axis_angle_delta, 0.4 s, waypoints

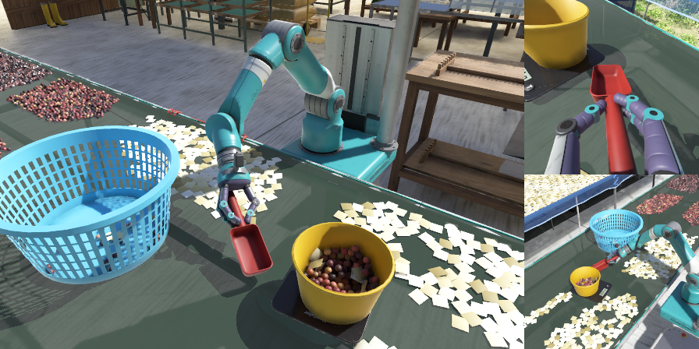R 594 117 82, 54 65 -53, 82 -56 14, 11, tips 0 -13 122, 10 9 123, -10 16 123. Camera 1053 545 608, -65 -52 -55, -62 79 -2

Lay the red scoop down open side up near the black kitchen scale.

position: 0.5 -0.3 -3.3; rotation: 0.67 -0.41 -0.62 11.4; gripper: 0.0; thumb: 0.0 1.1 -0.5; index: 0.0 -0.1 0.0; middle: 0.0 -1.9 -0.8
